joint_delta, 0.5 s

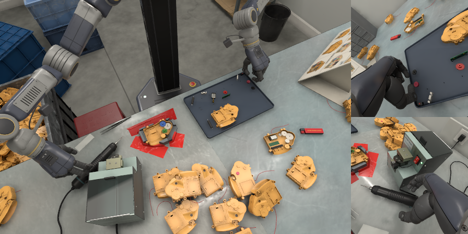R joints 48 68 -36 38 68 -93 -48, 562 -435 83, -23 20 -95, 85 51 -10, 60, tips 15 10 124, 23 84 125, 6 85 125, -10 40 66, -21 39 60. L joints 86 62 -111 129 21 -78 69, 385 269 34, 1 1 -100, -95 -31 -1, 9, tips 18 -30 106, 18 -64 108, 6 -44 74, -10 -41 66, -21 -39 60. Torso joints 489. Base. Camera 883 -178 738, -50 11 -86, 28 96 -4

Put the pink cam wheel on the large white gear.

R500500500500500500500501t500500500i500501500m500500500r500500500l500500500 L514481455476457531505501t500500500i500500500m500500500r500500500l500500500
